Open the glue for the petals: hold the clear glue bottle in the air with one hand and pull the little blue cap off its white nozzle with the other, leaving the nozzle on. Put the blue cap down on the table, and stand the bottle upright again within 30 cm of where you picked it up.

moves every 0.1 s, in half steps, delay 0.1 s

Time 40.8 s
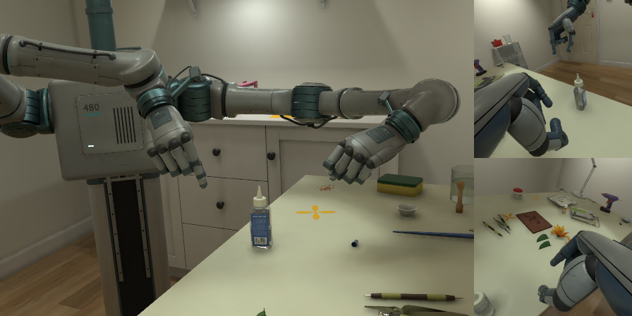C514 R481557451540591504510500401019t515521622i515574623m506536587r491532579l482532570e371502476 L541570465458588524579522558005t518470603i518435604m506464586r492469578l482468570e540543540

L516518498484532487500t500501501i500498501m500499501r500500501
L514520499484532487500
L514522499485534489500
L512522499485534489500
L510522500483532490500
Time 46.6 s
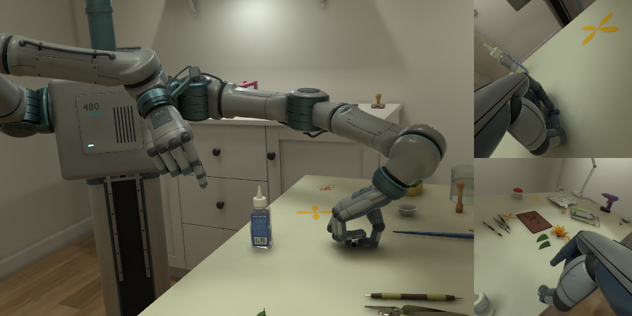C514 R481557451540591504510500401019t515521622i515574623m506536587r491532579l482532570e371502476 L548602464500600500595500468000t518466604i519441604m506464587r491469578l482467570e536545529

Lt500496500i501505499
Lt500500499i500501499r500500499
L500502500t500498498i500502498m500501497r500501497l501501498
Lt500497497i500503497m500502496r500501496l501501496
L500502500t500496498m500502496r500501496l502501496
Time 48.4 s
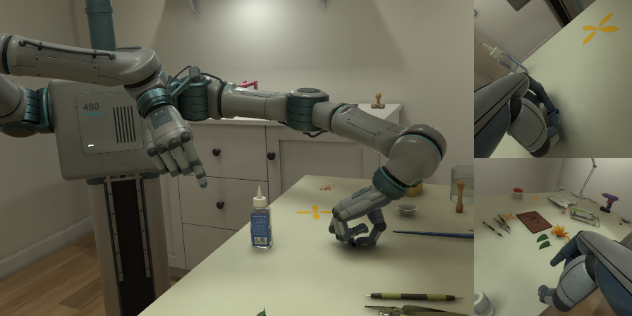C514 R481557451540591504510500401019t515521622i515574623m506536587r491532579l482532570e371502476 L548602464500600500595500468000t518462603i520444603m507467573r492472567l483469559e536545529

L500494500
L500488500
L500482500
L500480500
L500482500
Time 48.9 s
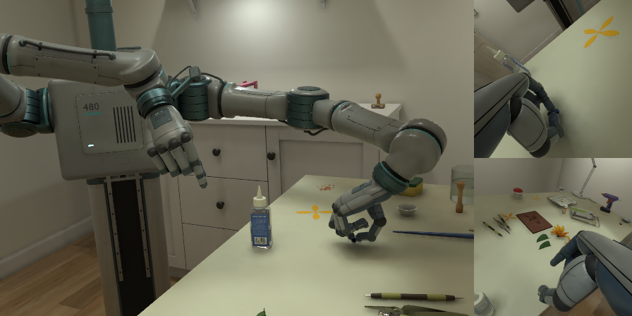C514 R481557451540591504510500401019t515521622i515574623m506536587r491532579l482532570e371502476 L548599464500600500595500468000t518462604i520444603m507467573r492472567l483469559e536544529

L500484500
L500484500
hold
hold
L500500500
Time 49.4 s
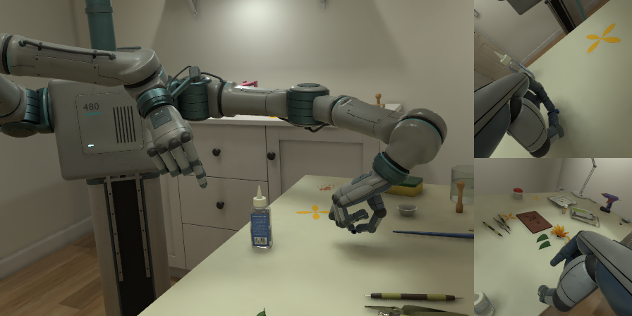C514 R481557451540591504510500401019t515521622i515574623m506536587r491532579l482532570e371502476 L548595464500600500595500468000t518462604i520444603m507467573r492472567l483469559e536542530

hold
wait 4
L488502501
L476502504
L467506506
L464508505
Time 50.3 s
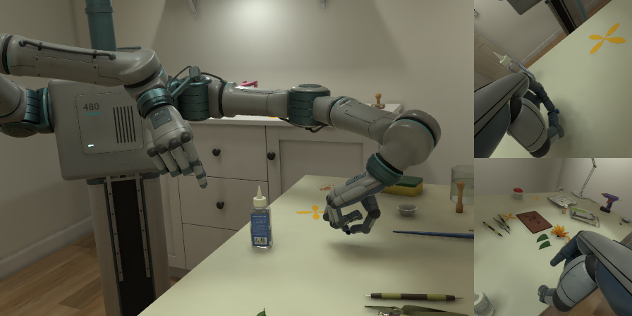C514 R481557451540591504510500401019t515521622i515574623m506536587r491532579l482532570e371502476 L545596465500600500595500468000t518462604i520444603m507467573r492472567l483469559e537543531

L470516505
L484520502500500500500
L492520502
L498514500
L500506500
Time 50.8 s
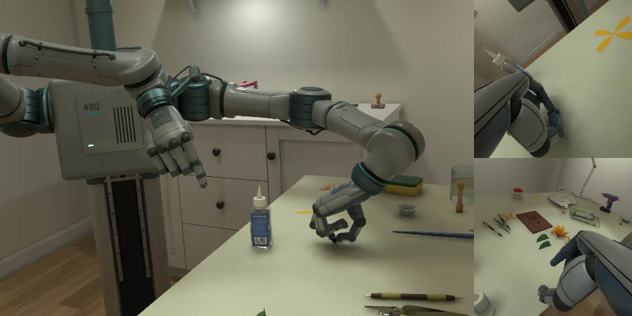C514 R481557451540591504510500401019t515521622i515574623m506536587r491532579l482532570e371502476 L539600466500600500595500468000t518462604i520444603m507467573r492472567l483469559e538545535

hold
L500500500
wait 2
L500502500
L500504500
L500506500
L500506500
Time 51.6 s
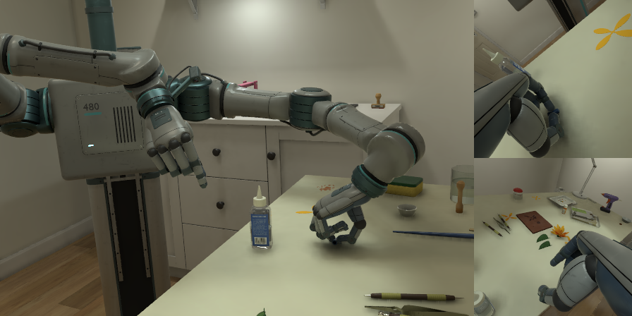C514 R481557451540591504510500401019t515521622i515574623m506536587r491532579l482532570e371502476 L539601466500600500595500468000t518462604i520444603m507467573r492472567l483469559e538545535

L500508500
L500508500
L500500500
hold
hold
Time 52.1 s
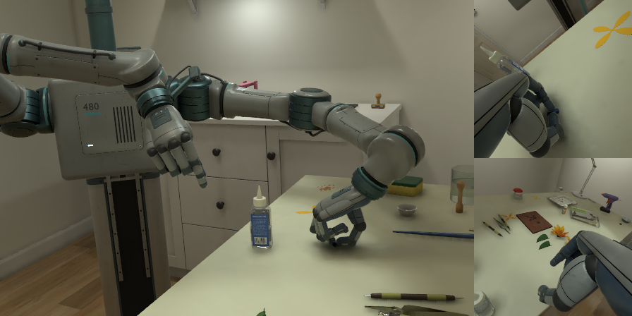C514 R481557451540591504510500401019t515521622i515574623m506536587r491532579l482532570e371502476 L539602466500600500595500468000t518462603i520444603m507467573r492472567l483469559e538546535

hold
hold
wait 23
Lt501498499m500500499
Lt500499499i500502499
Lt500501500i500499500m500500501r500500499
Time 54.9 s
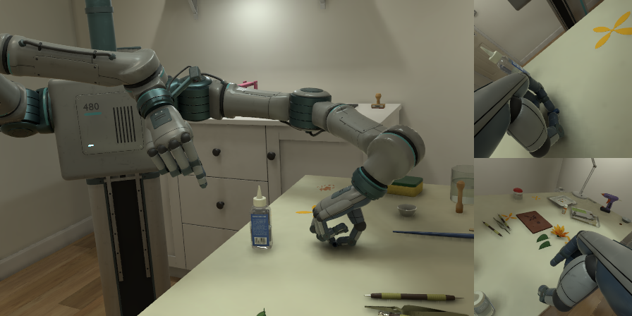C514 R481557451540591504510500401019t515521622i515574623m506536587r491532579l482532570e371502476 L539602466500600500595500468000t518462604i520444603m507467573r492472567l483469559e538546535

Lt500503501i500498500m500500501r500500501
Lt500505500i500496501r499500500
Lt498511500i498488502m500499504r500499503l500500502
Lt499508500m499498508r500498505l500500506
Lm499497509r500498506l500500505
